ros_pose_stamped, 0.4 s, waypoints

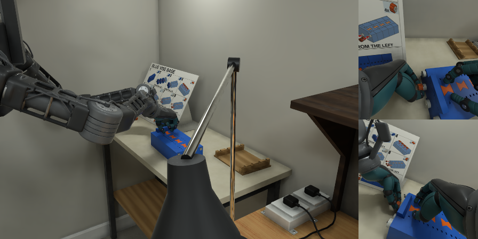R 627 62 78, 16 29 -95, 96 17 21, 19, tips 15 30 124, 24 64 125, 6 64 125, -10 40 66. L 638 131 27, -18 -68 -71, -90 -17 39, 7, tips 15 -31 124, 15 -62 125, 6 -44 73, -10 -40 64. Base. Camera 271 -1178 595, 29 89 -34, 95 -31 0
right_pose: {position: {x: 0.6269, y: 0.0624, z: 0.0777}, orientation: {x: -0.625, y: -0.763, z: -0.162, w: 0.030}}
right_gripper: {position: 0.0194}
right_thumb: {thumb_x: 0.0152, thumb_y: 0.0300, thumb_z: 0.1238}
right_index: {index_x: 0.0240, index_y: 0.0645, index_z: 0.1252}
right_middle: {middle_x: 0.0064, middle_y: 0.0642, middle_z: 0.1252}
right_ring: {ring_x: -0.0102, ring_y: 0.0402, ring_z: 0.0657}
left_pose: {position: {x: 0.6375, y: 0.1313, z: 0.0268}, orientation: {x: 0.753, y: -0.536, z: 0.135, w: 0.357}}
left_gripper: {position: 0.0071}
left_thumb: {thumb_x: 0.0152, thumb_y: -0.0311, thumb_z: 0.1241}
left_index: {index_x: 0.0152, index_y: -0.0623, index_z: 0.1254}
left_middle: {middle_x: 0.0064, middle_y: -0.0440, middle_z: 0.0731}
left_ring: {ring_x: -0.0101, ring_y: -0.0404, ring_z: 0.0645}
base: {forward: 0.0000, left: 0.0000, turn_left: 0.000}

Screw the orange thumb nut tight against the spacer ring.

right_pose: {position: {x: 0.6236, y: 0.0599, z: 0.0620}, orientation: {x: -0.626, y: -0.763, z: -0.159, w: 0.029}}
right_gripper: {position: 0.0341}
right_thumb: {thumb_x: 0.0092, thumb_y: 0.0159, thumb_z: 0.1257}
right_index: {index_x: 0.0240, index_y: 0.0646, index_z: 0.1253}
right_middle: {middle_x: 0.0064, middle_y: 0.0650, middle_z: 0.1252}
right_ring: {ring_x: -0.0101, ring_y: 0.0402, ring_z: 0.0652}
left_pose: {position: {x: 0.6355, y: 0.1303, z: 0.0248}, orientation: {x: 0.747, y: -0.559, z: 0.175, w: 0.314}}
left_gripper: {position: 0.0000}
left_thumb: {thumb_x: 0.0173, thumb_y: -0.0506, thumb_z: 0.1179}
left_index: {index_x: 0.0184, index_y: -0.0428, index_z: 0.1181}
left_middle: {middle_x: 0.0065, middle_y: -0.0441, middle_z: 0.0690}
left_ring: {ring_x: -0.0101, ring_y: -0.0404, ring_z: 0.0603}
base: {forward: 0.0001, left: -0.0003, turn_left: 0.000}
